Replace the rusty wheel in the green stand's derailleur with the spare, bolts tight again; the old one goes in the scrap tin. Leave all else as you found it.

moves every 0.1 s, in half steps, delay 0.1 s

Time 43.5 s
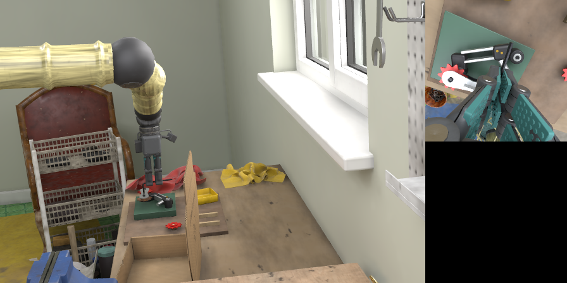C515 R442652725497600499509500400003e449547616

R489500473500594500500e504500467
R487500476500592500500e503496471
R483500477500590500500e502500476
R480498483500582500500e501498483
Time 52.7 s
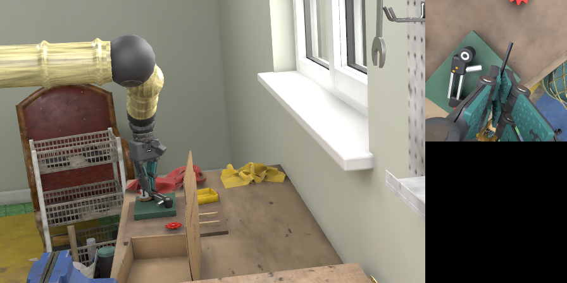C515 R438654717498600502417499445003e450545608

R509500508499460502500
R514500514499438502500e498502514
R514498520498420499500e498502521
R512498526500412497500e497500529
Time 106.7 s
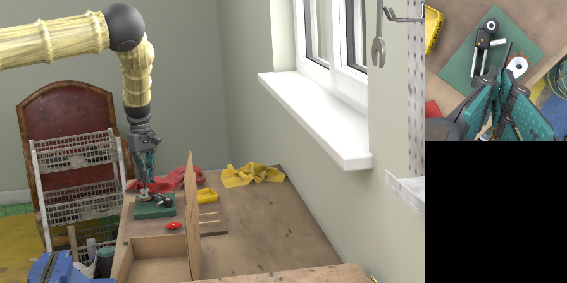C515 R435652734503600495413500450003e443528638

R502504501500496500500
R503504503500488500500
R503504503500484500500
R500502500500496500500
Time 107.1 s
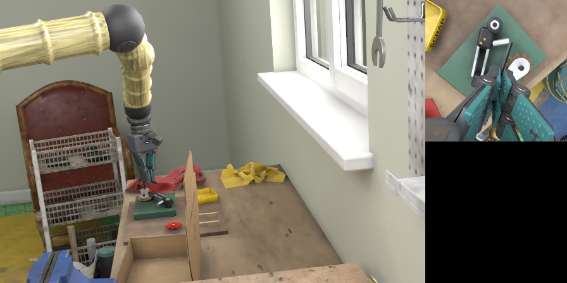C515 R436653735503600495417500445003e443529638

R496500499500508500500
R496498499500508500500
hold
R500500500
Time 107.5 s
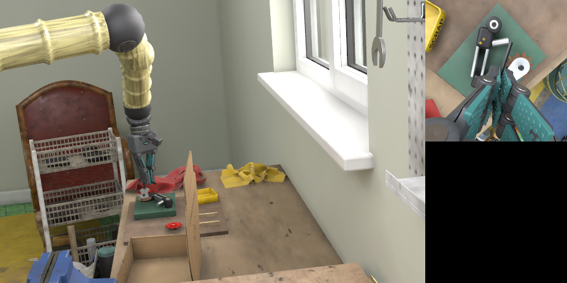C515 R435653735503600495415500447003e443528639

hold
R500500500500498500500
R503500503499482502500e501508498
R509500508497460503500
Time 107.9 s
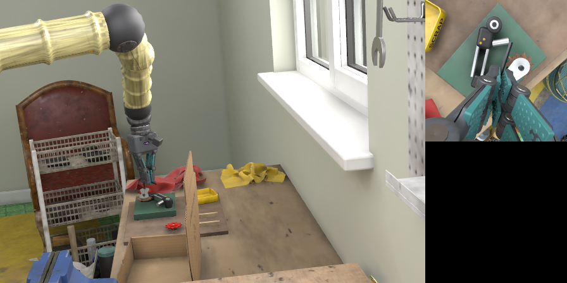C515 R436653735503600495416499445003e443528639

R512500513497438503500e500516503
R514500520499420502500e499514504
R512500523500410500500e497508510
R509500526500408500500e497510510
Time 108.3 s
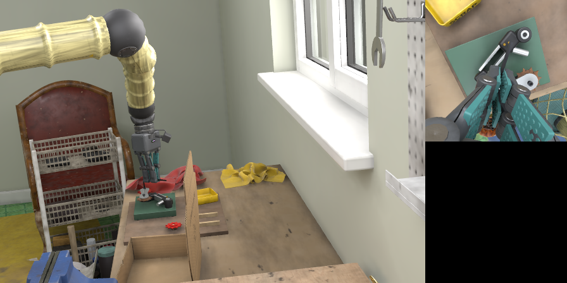C515 R439653738504600495454497411003e443532639

R502500528500408500500e497510510
R500500528502406501500e498512509
R494500529502404501500e499514504
R488500527502404501500e499512504
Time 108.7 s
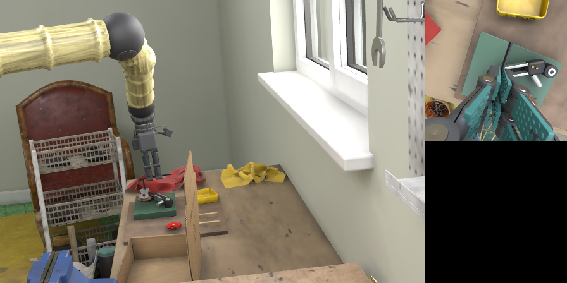C515 R439653744506600498524497403003e442534642

R484498525502404501500e498510509
R479500522500402500500e499512504
R476500519500402500500e500512500
R474500515500402503500e500508500
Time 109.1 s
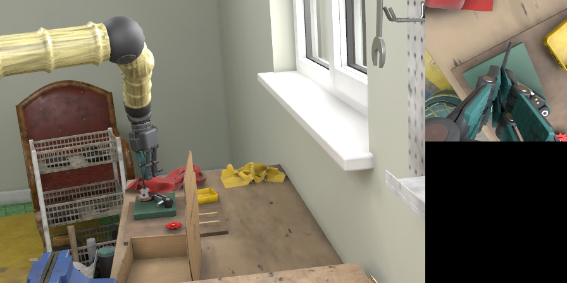C515 R435653749506600503583497444003e442536643

R471500510500400503500e502510494
R471498504502400501500e504510493
R470498498502402501500e504508493
R470500493500402500500e505510488
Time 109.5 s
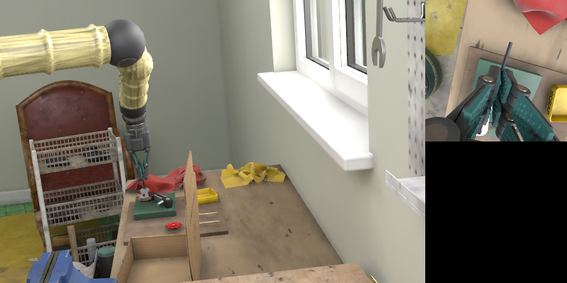C515 R429653750502600506599497517003e442538643

R472500490499402502500e506510487
R476500485500404503500e507506482
R480500480500406503500e508504481
R483500477500406503500e508504481
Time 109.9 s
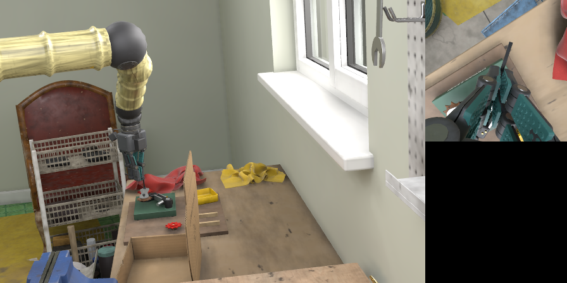C515 R424653747498600505562497579003e443539640

R487500476499406502500e507506477
R491500474499408502500e507506480
R496500473499410502500e507502482
R501500474497410503500e506502481
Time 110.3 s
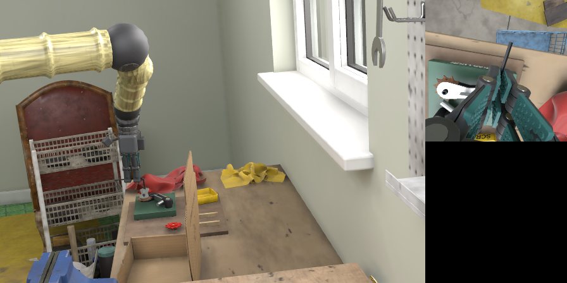C515 R422653742495600502496497600003e444540636

R505500475497412503500e504506485
R509500477499412502500e507506485
R514500478499412502500e504500485
R516500482499416502500
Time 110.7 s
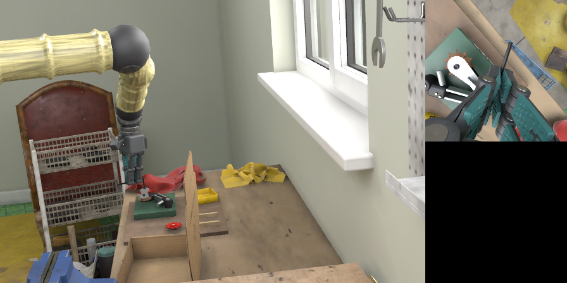C515 R424653737495600498434498575003e445540633

R514500486499432502500
R511498493499452502500
R504494495498474499500e502504494
R498490499498498499500
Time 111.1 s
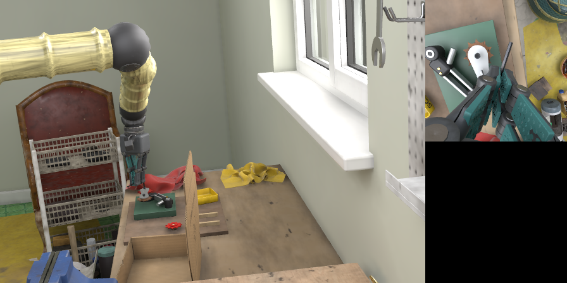C515 R428653734495600496408497539003e446539631

R489490504500536500500
R482494511502570501500e500498503
R480498517500584500500e499502504
R483500520500588500500e498500509
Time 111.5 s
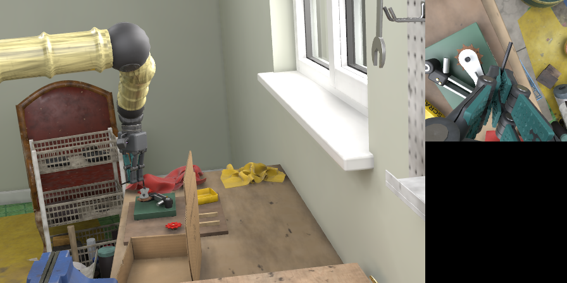C515 R425652736494600498426497567003e446539631

R486500522501588498500e497498513
R489500525501588498500e496498515
R494500526500590500500e496500515
R500500528500590500500e496498515
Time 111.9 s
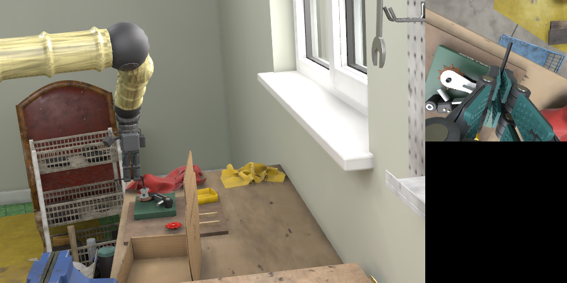C515 R422652741494600502484497599003e445539634

R505500528501592498500e496496517
R508500525501592498500e494492516
R511500525501594498500e493492520
R517498523500596500500e494496516
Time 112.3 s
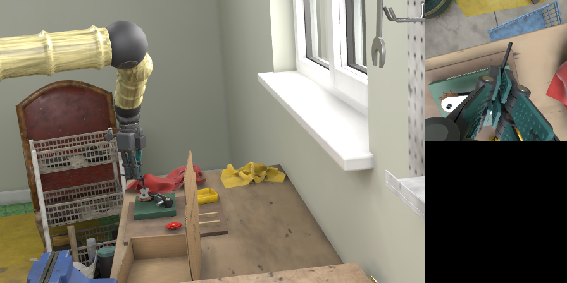C515 R423652747497600506552497586003e444539638

R523498519500596500500e494494516
R524500512501598498500e494490516
R529498509501600498500e495488512
R530498505500600500500e497496510
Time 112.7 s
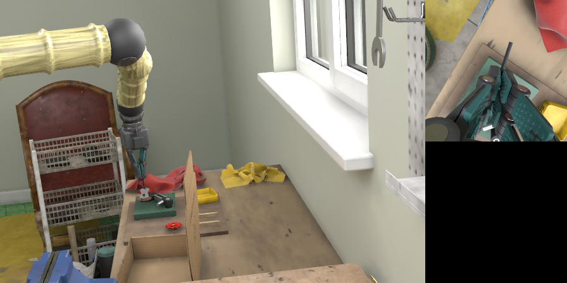C515 R428652750501600506596497528003e442537642

R528498498500600500500e498492506
R526500494501600498500e498488506
R526500488501600498500e500494500
R524498484500600500500e500492500
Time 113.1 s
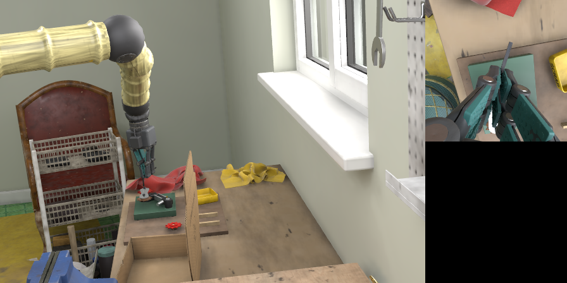C515 R435652750505600504589497454003e442535643

R518500479500598500500e500490500
R515500476498598499500e500486497
R512498473498596499500e502488491
R505498473500596500500e503490490
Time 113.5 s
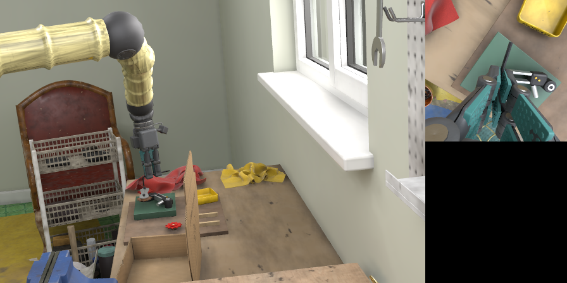C515 R439652745507600499533497406003e442533643

R499502470500596500500e503492490
R495500472500594500500e503492490
R492500475500592500500e502488491
R488498477500592500500e502486491
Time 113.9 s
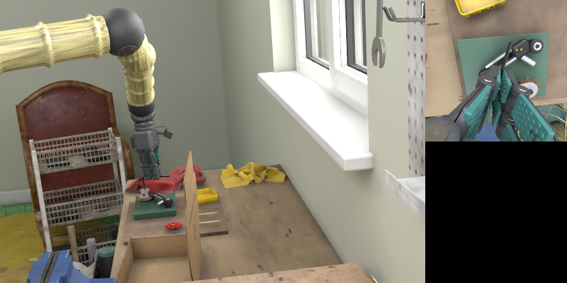C515 R439652739504600495463497407003e443531640

R481498479501590498500e502486491
R480500483500584500500e501490496
R486502491500552500500e501498496
R496502499e500500500
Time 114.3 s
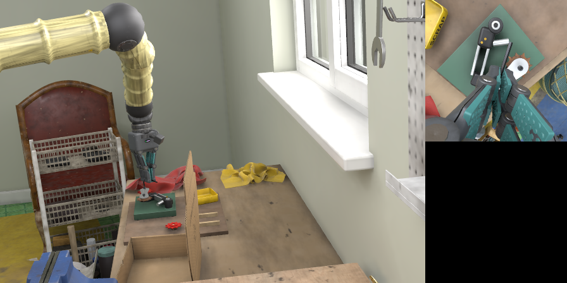C515 R435652735501600494415497448003e443528638

R499504502e499502504
R500504503500496500500e500504500
R502504501500488500500
R504504501500482500500
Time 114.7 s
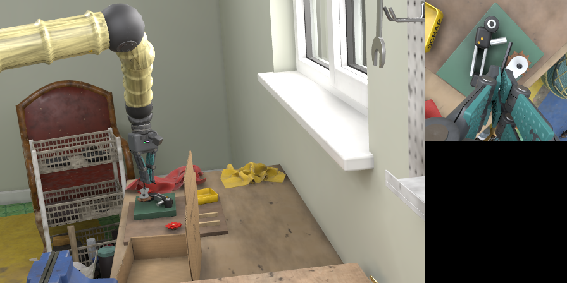C515 R435653735501600494415497448003e443528638

R502504501500494500500
R497504497498508499500
R497504497498510499500
hold
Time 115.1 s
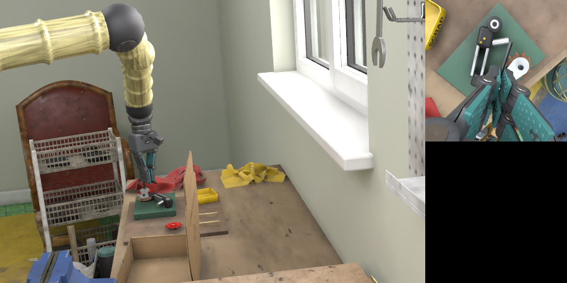C515 R435653735501600495416498447003e443528638

hold
R498500499496504502500
R498496499495506503500
R497496500496504502500
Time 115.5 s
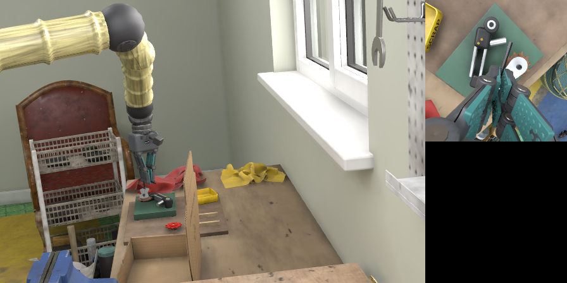C515 R435653735500600493414496449003e443528639

R499498502
R500502500
R502504501500496500500
R503504503500488500500e501510498
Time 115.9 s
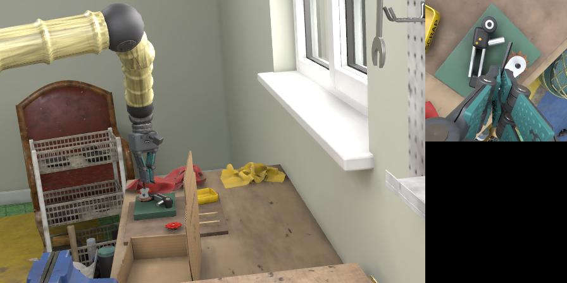C515 R435653735499600492414495450003e443528640

R503504503500484500500
R500504500500494500500
R497504497500508500500
hold
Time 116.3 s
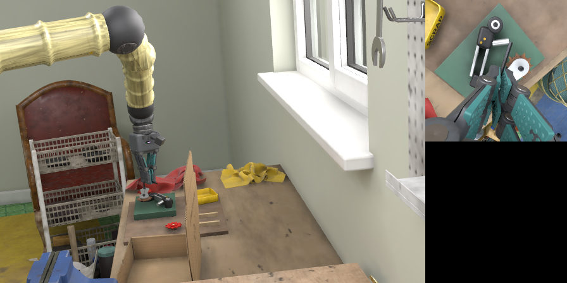C515 R436653735499600492417495445003e443530639

hold
hold
R503498503500482497500
R509500508501460496500e499498502
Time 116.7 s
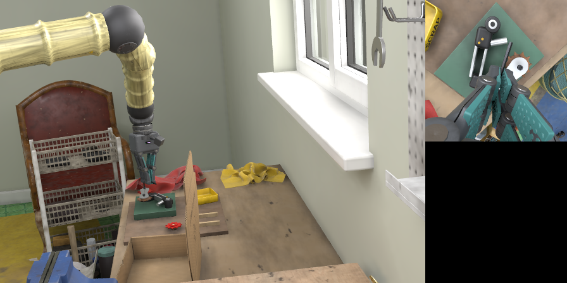C515 R436653735500600492416495446003e443529639

R512500513503438497500e500508503
R514500520501420498500e500514503
R513500524500410500500e498512509
R509500526500408500500e498512509
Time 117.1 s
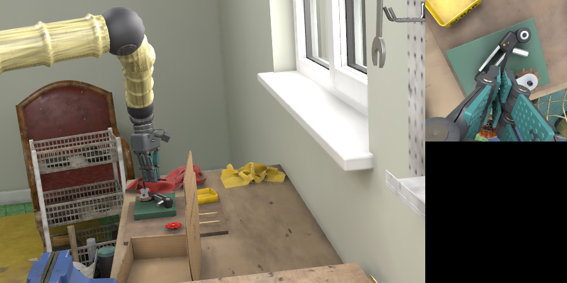C515 R439653738505600494454497411003e443531640

R505500528502408501500e498510509
R500500528502406501500e498510509
R494500529500404500500e498510506
R490500528500404500500e498510506
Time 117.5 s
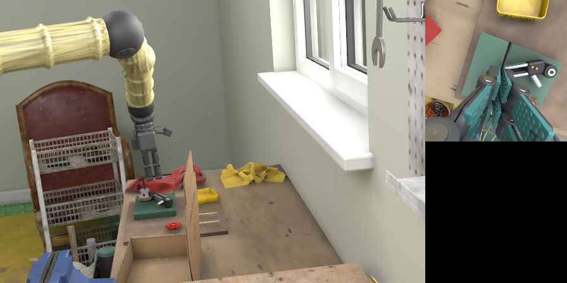C515 R439653744507600499524497403003e442533642

R484500525502402501500e500514503
R479500522502402501500e501512498
R476500519500402500500e500510500
R474500515499402502500e501512496
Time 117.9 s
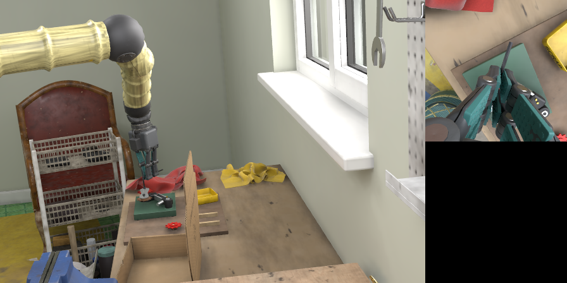C515 R436653749506600504583497445003e442535643

R471500510500400503500e502510494
R469500503502400501500e505510488
R470500498502400501500e505512488
R471500494500402503500e508508488
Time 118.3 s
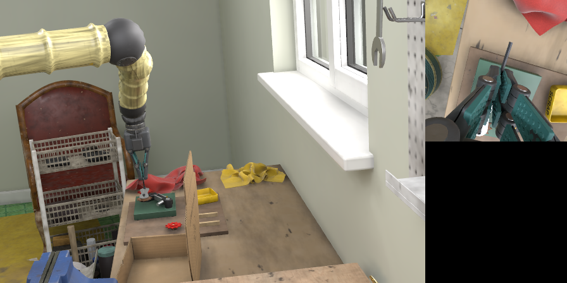C515 R429653750502600507598497518003e442537643

R473500488500402503500e506506484
R476500485502404501500e507510482
R480500480502404501500e507512482
R483500477500406503500e507508482
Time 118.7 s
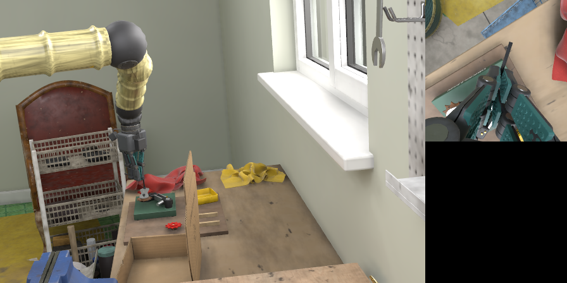C515 R424653747497600506561497579003e443539640

R487500476499406502500e506508481
R491500474499408502500e506508484
R496500473500410503500e507504482
R502500473500410503500e506506481
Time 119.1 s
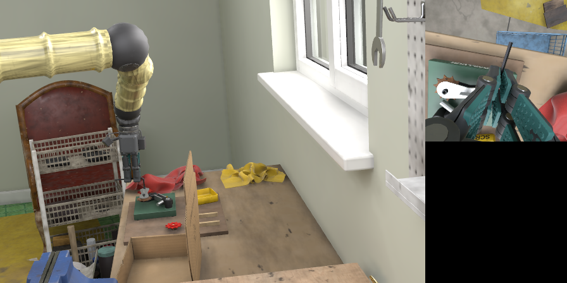C515 R422653742494600502495497600003e444540636

R505500475499412502500e504506485
R511500475499412502500e503504490
R515500479499412502500e502502494
R517500483499416502500e501500496
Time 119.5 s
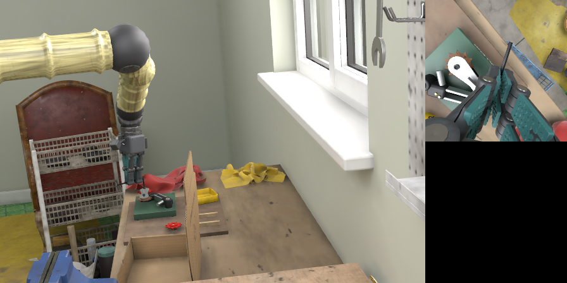C515 R424653736493600498433497574003e445540632

R515500489498432499500
R511498493498452499500
R505494497500474500500e503502497
R501488498500496500500
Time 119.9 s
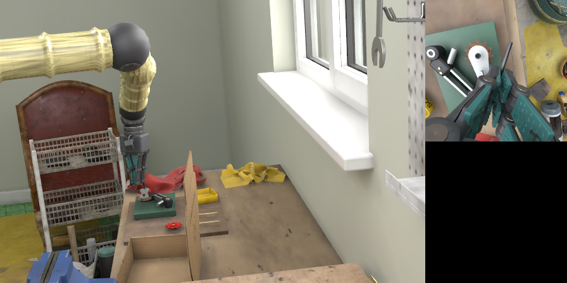C515 R428653734495600495407498538003e446539632

R493486502500526500500
R485484508500552500500e500492500
R481486513500572500500e500498500
R484488513500582500500e500496500
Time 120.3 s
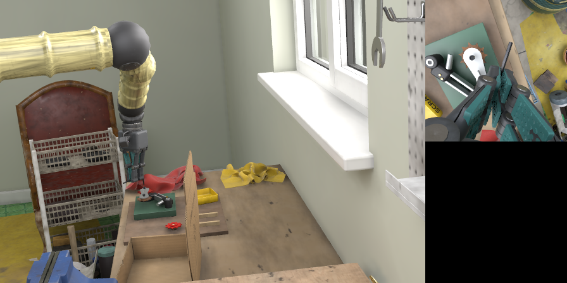C515 R426650735494600496420498560003e446538631

R487494510500584500500e500496500
R491498508500582500500e499492504
R494500510500582500500e499494504
R498498512501582498500e499494504
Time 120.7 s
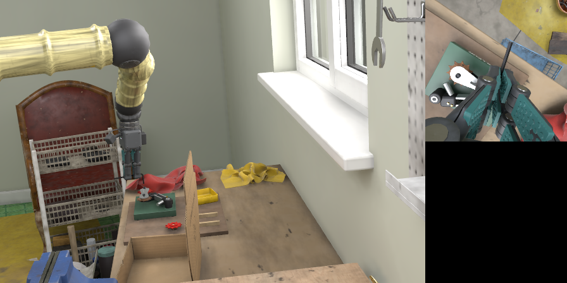C515 R423649737493600500471498596003e446537632

R502500513501584498500e499496504
R507500514500586500500e498492506
R511498512500584500500e498490506
R514500509500582500500e499494504
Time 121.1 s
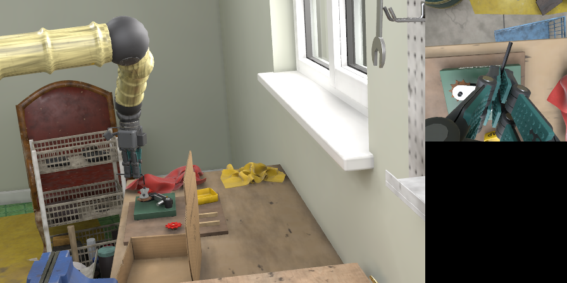C515 R424649740494600504534498594003e445536633

R516498506501582498500e500492500
R517500504501584498500e500496500
R521502502500584500500e499492502
R526498501500582500500e499486502
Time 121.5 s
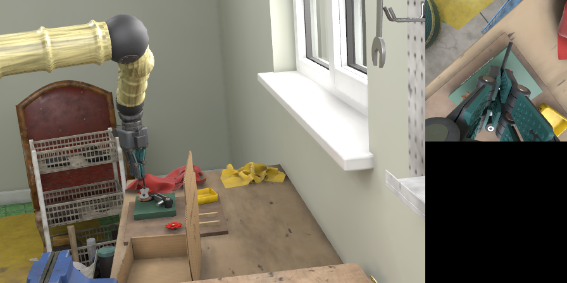C515 R428649741498600507583498555003e445535633

R525500495500584500500e500494500
R527498489500586497500e501492496
R527500486498584499500e500488497
R527498484500582500500e501486493
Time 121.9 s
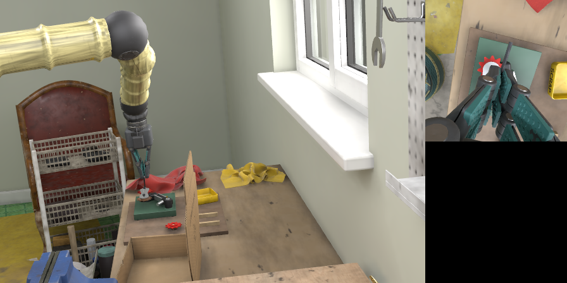C515 R434649740503600506600497494003e445533633

R527498481500582500500e502492491
R523500475501582498500e503492487
R522500471501584498500e503490487
R519498469500586500500e503492487
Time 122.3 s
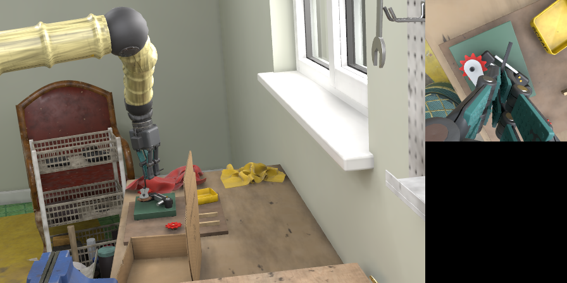C515 R439649735506600504577498437003e446530631

R517498467500586500500e503488484
R511502465500584500500e503490484
R507500464500582500500e504492480
R503500466500582500500e503492484
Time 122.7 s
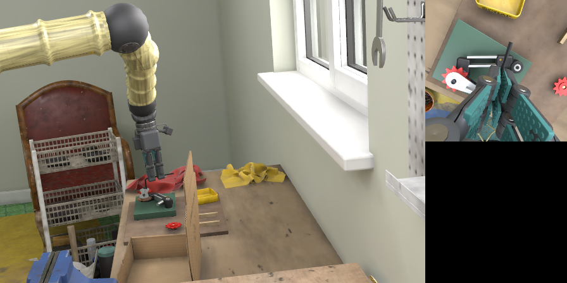C515 R443649728507600500524498403003e446528627

R502506470500584500500e502496491
R496512473498584499500e502502491
R492514478498576499500e501502496
R492510485500562500500e501502496
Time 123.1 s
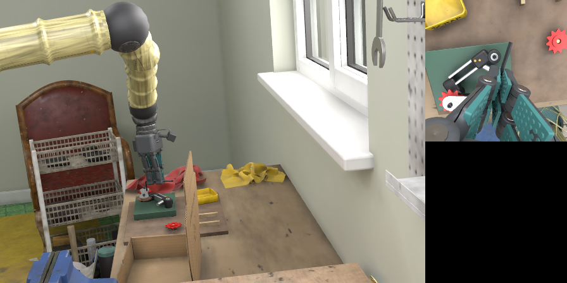C515 R443651721506600495462498408003e447527624

R492504494500536500500
R497502497500512500500
R499500502500502500500
hold
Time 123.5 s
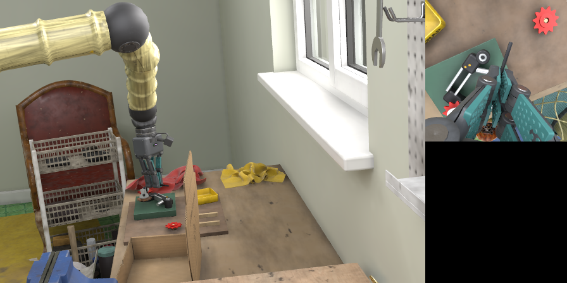C515 R442652720504600494442498419003e447527624

R498498499500502500500
R494498498499508502500
R491500498497514503500
R490500497497516503500
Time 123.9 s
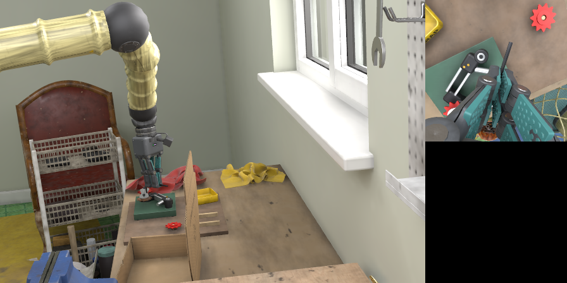C515 R441652720503600493438497421003e447527624

R490500497496516502500
R493500496497510500500
hold
R500502500
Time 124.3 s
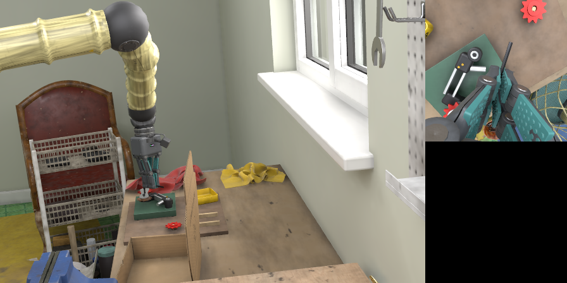C515 R439652719501600491431494427003e447527625

R500504500
hold
R500500500
hold
hold
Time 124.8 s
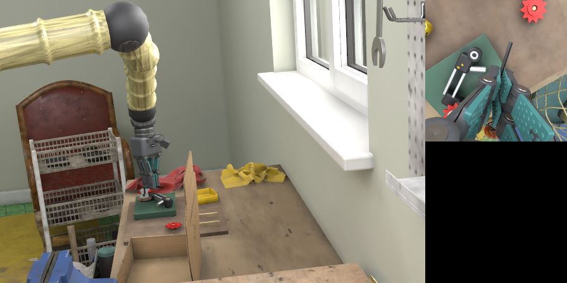C515 R440652719501600491431494427003e447527625

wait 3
R496498502
R493496499
R494496500
R497500500
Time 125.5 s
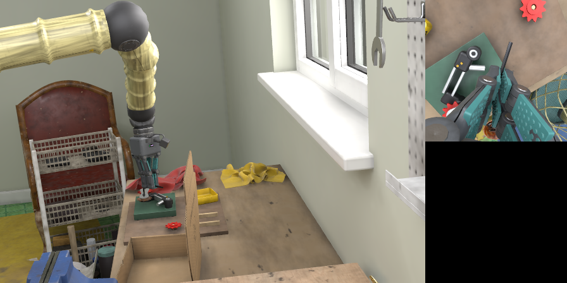C515 R439652719501600491431494427003e447527625

R499502502500498500500
R500504500500496500500
R503504503500488500500
R502504504500484500500
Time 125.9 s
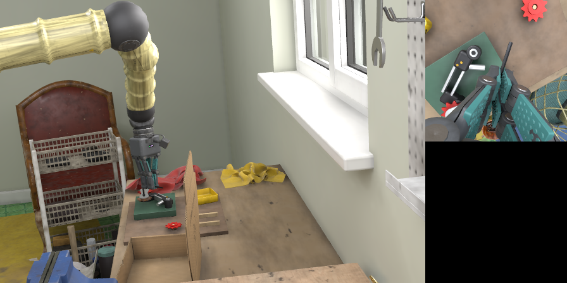C515 R439653719501600491433494426003e447527626

R499502502500496500500
R498500499500508500500
R498498499500508500500
hold
